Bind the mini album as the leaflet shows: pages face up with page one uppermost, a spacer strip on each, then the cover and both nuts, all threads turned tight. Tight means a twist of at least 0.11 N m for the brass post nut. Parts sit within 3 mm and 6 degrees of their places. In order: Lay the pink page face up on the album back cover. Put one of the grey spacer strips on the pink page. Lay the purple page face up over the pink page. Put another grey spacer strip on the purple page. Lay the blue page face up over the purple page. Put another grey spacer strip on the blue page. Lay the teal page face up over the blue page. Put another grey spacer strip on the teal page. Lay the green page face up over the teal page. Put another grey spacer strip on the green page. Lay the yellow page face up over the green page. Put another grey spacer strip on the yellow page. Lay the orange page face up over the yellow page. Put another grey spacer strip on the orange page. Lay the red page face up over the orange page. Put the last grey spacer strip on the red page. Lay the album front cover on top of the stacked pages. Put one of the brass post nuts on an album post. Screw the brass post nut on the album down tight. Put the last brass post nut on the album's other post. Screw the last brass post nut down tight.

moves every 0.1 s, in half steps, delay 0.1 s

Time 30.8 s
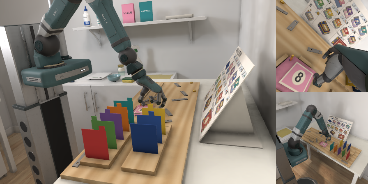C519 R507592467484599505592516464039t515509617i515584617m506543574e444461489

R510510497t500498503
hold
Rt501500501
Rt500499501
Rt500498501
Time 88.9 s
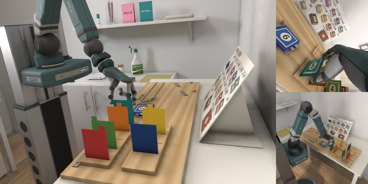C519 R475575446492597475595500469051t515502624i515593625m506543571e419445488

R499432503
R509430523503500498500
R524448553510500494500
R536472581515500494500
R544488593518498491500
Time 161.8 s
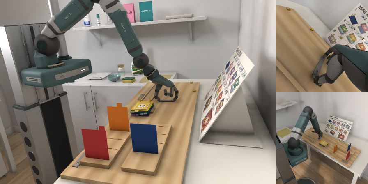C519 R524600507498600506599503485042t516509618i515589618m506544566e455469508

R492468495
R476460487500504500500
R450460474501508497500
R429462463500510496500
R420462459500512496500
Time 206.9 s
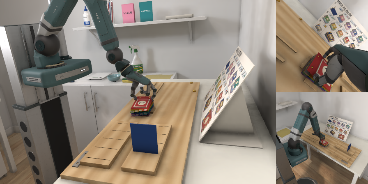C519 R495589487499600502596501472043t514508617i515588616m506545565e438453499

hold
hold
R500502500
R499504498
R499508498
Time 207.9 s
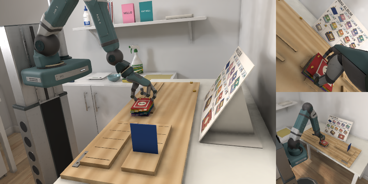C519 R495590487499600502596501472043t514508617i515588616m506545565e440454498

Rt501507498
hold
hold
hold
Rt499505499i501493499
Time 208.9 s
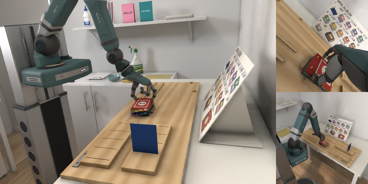C519 R495589487499600502596501472046t516506620i515590620m506545565e439453499

R494474490500502500500t499504494i500493495
R486472476501506502500t499506497i500494500m500500507
R469482451502514503500t499501496i500498497m500500502
R452496426501522506500t500501499i501498499
R442504411502526508500t500504499i501495498m500500498
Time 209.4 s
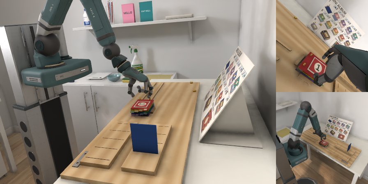C519 R491584480498600502594503465039t515510618i515584619m506544574e433449498

R442506406502528508500t500501499i500501500m499500500
R439506406502528508500t500502499i500498500m500500499
R438506404501530506500t500505499i500495500m500500497
R437506402503530505500t500497499i500502499m500500501
R436506401504530507500i500504498m500500502
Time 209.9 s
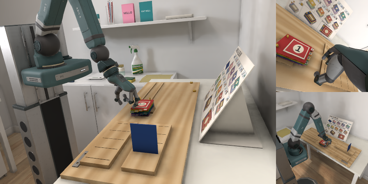C519 R476585458493600507581509443032t515514616i515579618m506544572e427449488

R436506401504528507500
R436506401503528505500
R435506402503528505500
R435506402504526507500
R435506402504526507500
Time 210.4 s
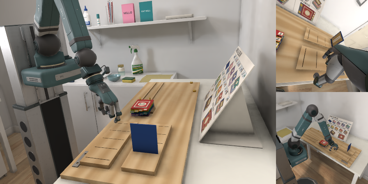C519 R459587432490599514562517423040t515509616i515584616m506544574e419451474

R435506402505526504500
R435506402505524504500
R434506404505522504500
R435504406505522504500
R439508413505520504500
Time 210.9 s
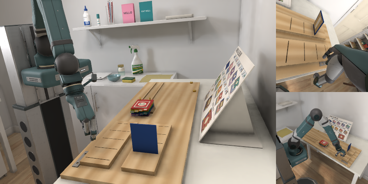C519 R445588411490597520545522413040t515509616i515584616m506544574e414454465

R455518436504514502500
R474528464501508502500t500499503i500504506
R486522485t500497505
hold
hold
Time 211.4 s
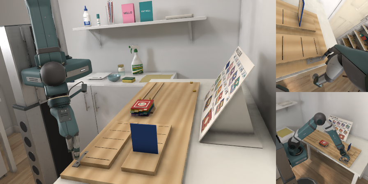C519 R438593399491597524536525410044t515507620i515589622m506544574e410460456

Rt500499501
hold
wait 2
R499510503
R499520503
R501522502t499500500
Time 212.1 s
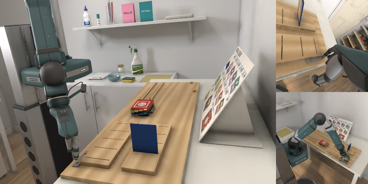C519 R437594400491597523536525410045t515505621i515588622m506544574e411461455

R500518500
R500510500t499500500
R498506501t501500500
R496506493t501500500
R495506484501502502500
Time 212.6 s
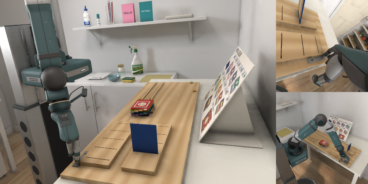C519 R437596399491597522537524410045t514506621i515587622m506544574e411463454

R494504478t499500500i499502500
R496504477503504501500i499503500
R504504479502502499500i499504500
R512504481
R516504484500498500500i500505500
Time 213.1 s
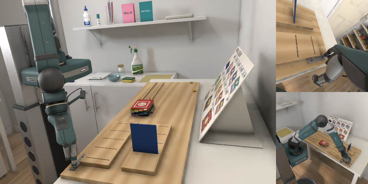C519 R437597395491597523535524410044t514506621i515585622m506544574e411465452

R519504484i501507500
Rt501500500i501507500
R507502496i501508500
R504490500
R504478500500500500500i501507500
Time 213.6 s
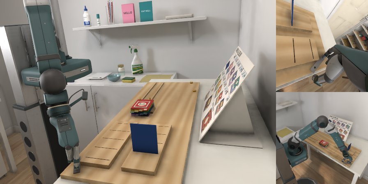C519 R439597392491597522536524410044t515506621i515587622m506544574e412466451

R503482498495502496500i500501500
R502494496489506493500i500496500
R503502493487508489500
R503504493487508489500
R503506493487508489500
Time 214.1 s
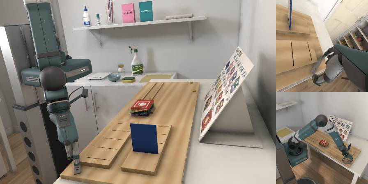C519 R441594390496599516533517407045t515506621i515589622m506544574e411464453

R503506493487508489500i500499500
R503508493488508491500
R502508496490506492500
R502506499
Rt499500500
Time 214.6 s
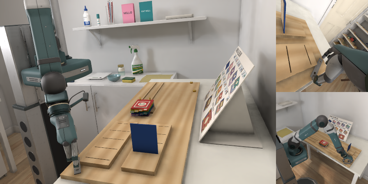C519 R442596388506600506528504404045t515506621i515588622m506544574e411465452

hold
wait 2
R499508498498498501500
R497516499498494504500
R497520499
R500518500
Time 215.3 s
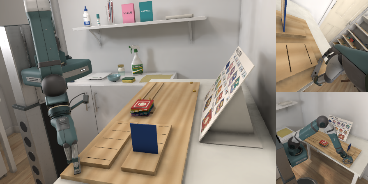C519 R442598388505600504529503404045t514506621i515588622m506544574e412467451

R500512500
R500508500t501502498i500496495
R500510500t501505491i500495492
Rt501505494i500496497
Rt500505501i500495503m500500499
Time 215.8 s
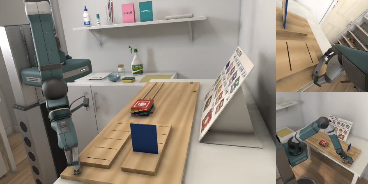C519 R441600388504600504530502405043t515507618i515587617m506544574e412468449

Rt500507503i501490504m500500497
hold
R499508503t500508499i501490499m500500497
Rt500509498i501490498m500500497
Rm500500497
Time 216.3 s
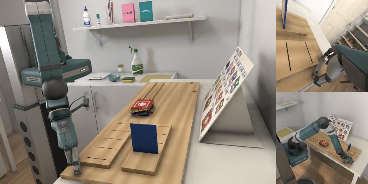C519 R441600388505600503530501405042t515508618i515587619m506544570e412468449

Rt499507499m500500497
hold
R500504500m500500497
R500498500
R501486502m500500497
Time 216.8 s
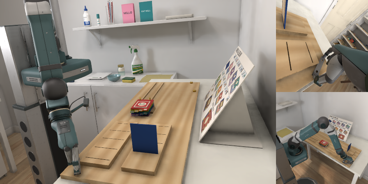C519 R441600388504600504530502405042t515509618i515588618m506544566e412468449

R502464503
R507450516500496500500
R526458547500490500500m500501499
R542472578500486500500
R551484593499482498500
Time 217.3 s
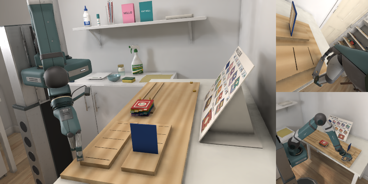C519 R445591395504600504534502406042t515509619i515588618m506544563e412462455

R554490598499480498500
R555492600499478498500
R556492602500476500500
R556492602500476500500
R558492601501476497500
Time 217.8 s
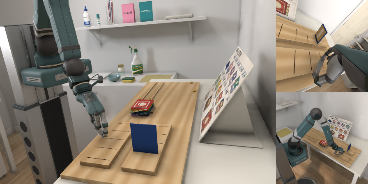C519 R458588420504600503552501414043t515509619i515588618m506545563e418455467

R559492602501474497500
R559492602501472497500
R557492603502472499500
R557492603502472499500
R558492605501470497500
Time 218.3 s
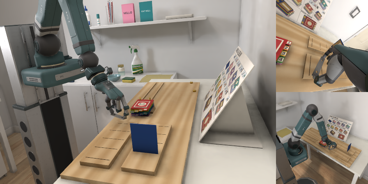C519 R472586448504600504572500431043t515509619i515588618m506545563e425450481

R558492605501470497500
R558492605501470497500
R558492605501470497500
R558492605502470499500
R558492605502470499500
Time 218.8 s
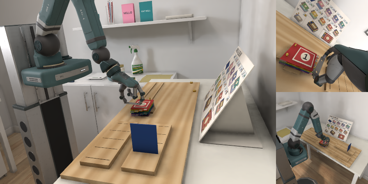C519 R485584471505600504587498450043t515509619i515588618m506545563e429449491

R555492604501470497500
R550496596501474497500
R536512569502482499500
R522524541502490499500
hold
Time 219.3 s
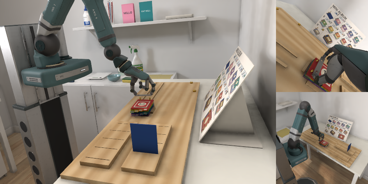C519 R496585491504600505595498469043t515509619i515588618m506545563e434450501

hold
R500500504
hold
hold
hold
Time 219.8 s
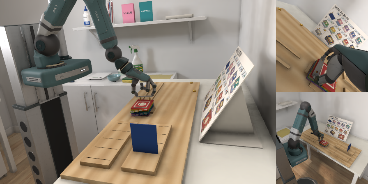C519 R497586493505600505595497470043t515509619i515588618m506545563e437452501

hold
R502500499500500504500
R503500498501498509500
R503502498501498509500
R502504499
R500506500
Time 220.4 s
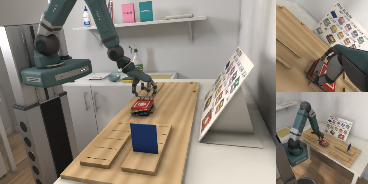C519 R497587493500600506596502471043t515509619i515588618m506545563e437451502

R500506500
R500506500
R499508498
R499510498
R500510500
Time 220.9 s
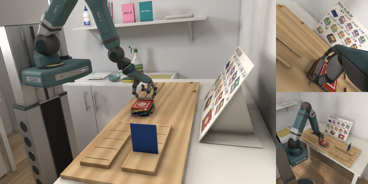C519 R497588493500600506596502471043t515509619i515588618m506545563e438453501

R500508500
R500508500
hold
hold
hold
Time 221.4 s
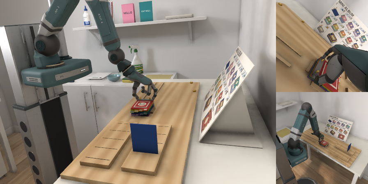C519 R497590493500600506596502471043t515509619i515588618m506545563e440454501

Rt500505499i500493499
R500498500t500501500i500498500
R500494500t500498503i500502503
R500492500t500499502i500501502
R498486501t500497504i500504506m500500502
R498484497t501496504m500499506
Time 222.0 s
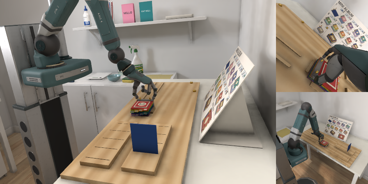C519 R497589493500600506596502471045t515507621i515589621m506545563e439453501

R498484478497502499500t502489503i501506504m500500506
R498486454494502501500i500507501m500500506
R498484429491504501500t501493500i500505500m500500505
R497482409488504500500t499497500m500499504
R495480398486504499500t498499500
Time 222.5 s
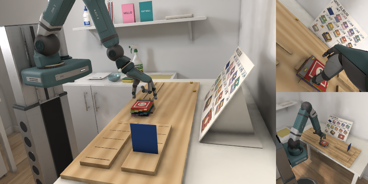C519 R496585482499600501595501469061t517496624i515599625m506544572e436451498

R495478394484504500500
R495478394485504502500m500500501
R494480392485504502500
R494480392483502503500
R492480393484502505500
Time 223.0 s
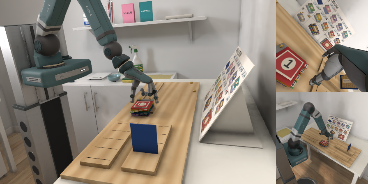C519 R496579455498599488594497466061t515495624i515599625m506543574e431450489

R495478394484500505500
R495478394484500505500
R495478394484500505500
R492480393484500505500
R493480395485498506500
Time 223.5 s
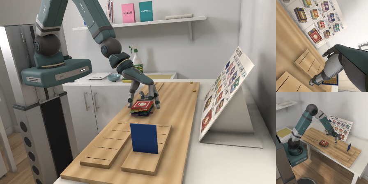C519 R495574428494597475594497466061t515495624i515599625m506543574e428452481

R493480395485498506500
R495478394484496507500
R494482399485496506500
R496498414487498505500
R495520438490498503500
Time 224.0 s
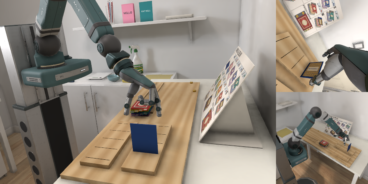C519 R494569401489592462595499468061t515495624i515599625m506543574e427456472

R496536465
R497538488
R499524498
hold
hold
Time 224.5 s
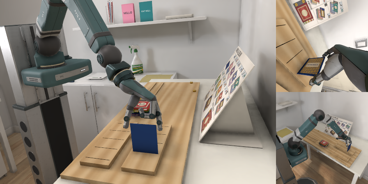C519 R493576395488591459595499469061t515495624i515599625m506543574e430463466

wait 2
Rt500505500i500494500
hold
Rt500504500i500495500
Rt500504500i500495499
Rt500504499i500499500
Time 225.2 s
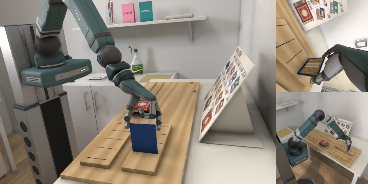C519 R493576395488591459595499469054t515500625i515593625m506543574e430463466

Rt500503501i500497501m500500499
Rt500503501i500496501m500500497
Rt500504501i500492501
Rt500505500m500500497
Ri501494500m500500497
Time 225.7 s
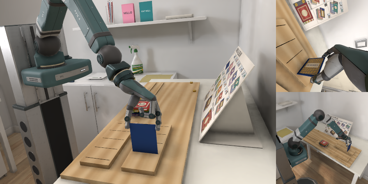C519 R493576395488591459595499469052t515500625i515591625m506543571e430463466

hold
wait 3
R500500500501500502500
R502496499502500503500
R502484499
R502466499
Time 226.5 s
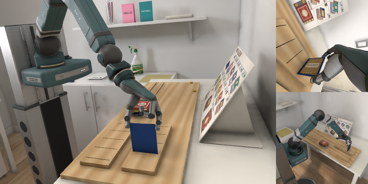C519 R493575395487591460595500469052t516500624i516591625m506543569e430463466

R501442502500500500500
R501426509502500499500
R501436541505502497500
R504458577510504494500
R504480597514504492500
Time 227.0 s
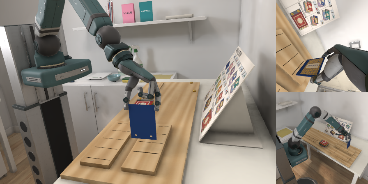C519 R494561403489592464595499468052t515500624i516591625m506543569e424453475

R505492606515504491500
R504498609515504491500
R506500608516502493500
R507500610516502493500
R507500610516502493500
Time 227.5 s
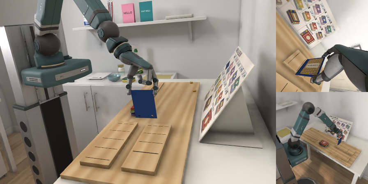C519 R495560428494597475594496465052t515500624i516591625m506543569e421447485

R507500610516500493500
R508500612516500495500
R508500612516498495500
R508500612516498495500
R508500612517498497500
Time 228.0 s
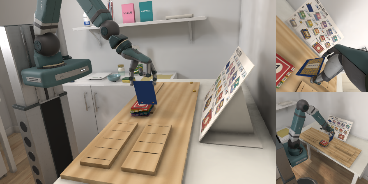C519 R496560456500599488594496465052t515500624i516591625m506543569e418442495

R508500612517496497500
R509498613517496497500
R509500613518496499500
R509500613518496499500
R509506609516494500500
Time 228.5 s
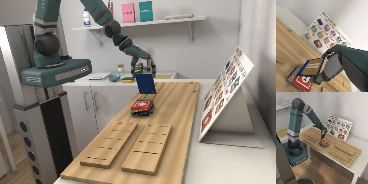C519 R498560484503600503595498468052t515500624i516591625m506543569e415440504

R505528579512496500500
R501550541505498501500
R495554499498498501500
R487544466494498501500
R480532447490500503500
